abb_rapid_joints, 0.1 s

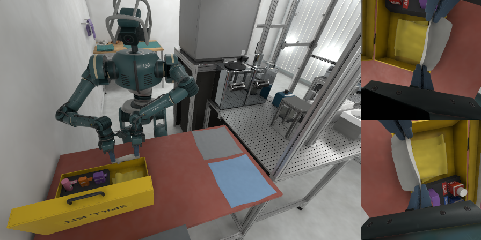R joints 46 35 -56 106 48 -93 -43, 469 -143 135, 22 6 -97, 96 14 23, 5. L joints 96 9 -118 97 77 -56 11, 449 -25 138, 24 -10 -97, -96 -14 -23, 3. Torso joints 481. Base. Camera 1096 86 843, -78 15 -60, 16 99 4
T_ROB_R: MoveAbsJ [45.5,34.7,-55.7,106.2,48.3,-93.2,-43.2], vmax, fine, tool0;
T_ROB_R: g_MoveTo 4.9;
T_ROB_L: MoveAbsJ [95.6,8.9,-118.2,96.5,76.6,-56.5,11.1], vmax, fine, tool0;
T_ROB_L: g_MoveTo 3.4;
Set_torso [481.2];
Set_base [0.0,0.0,0.0];

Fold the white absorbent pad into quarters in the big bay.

T_ROB_R: MoveAbsJ [47.7,31.4,-56.1,98.2,49.2,-92.0,-46.8], vmax, fine, tool0;
T_ROB_R: g_MoveTo 6.8;
T_ROB_L: MoveAbsJ [93.4,9.4,-117.5,90.3,79.7,-55.1,3.9], vmax, fine, tool0;
T_ROB_L: g_MoveTo 0.0;
